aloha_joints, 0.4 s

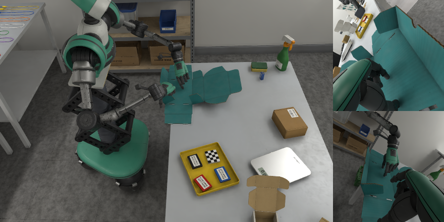R joints 9 51 -1 118 94 -73 -46, 409 -194 877, 2 26 -96, 33 91 25, 71, tips 15 -12 123, 15 105 124, 6 43 74, -10 40 66, -21 39 60. L joints 47 37 -55 98 67 -57 -46, 493 45 768, 23 1 -97, -8 100 -1, 33, tips 14 -13 124, 15 -80 126, 6 -43 75, -10 -40 66, -21 -39 59. Torso joints 225. Base. Camera 534 -1372 1917, -8 71 -70, 100 5 -6
[0.814, 0.640, -0.961, 1.717, 1.168, -0.997, -0.804, 0.34, 0.014, -0.013, 0.124, 0.015, -0.080, 0.126, 0.006, -0.043, 0.075, -0.010, -0.040, 0.066, -0.021, -0.039, 0.059, 0.159, 0.888, -0.022, 2.056, 1.638, -1.271, -0.803, 0.74, 0.015, -0.012, 0.123, 0.015, 0.105, 0.124, 0.006, 0.043, 0.074, -0.010, 0.040, 0.066, -0.021, 0.039, 0.060, 0.225, 0.000, 0.000, 0.000]

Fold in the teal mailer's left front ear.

[0.794, 0.630, -0.969, 1.671, 1.186, -0.972, -0.845, 0.33, 0.022, -0.016, 0.125, 0.015, -0.081, 0.126, 0.006, -0.043, 0.075, -0.010, -0.040, 0.066, -0.021, -0.039, 0.059, 0.359, 0.825, -0.255, 2.021, 1.471, -1.269, -0.787, 0.59, 0.015, -0.001, 0.125, 0.015, 0.094, 0.126, 0.006, 0.043, 0.074, -0.010, 0.041, 0.066, -0.021, 0.039, 0.060, 0.224, 0.000, 0.000, 0.000]
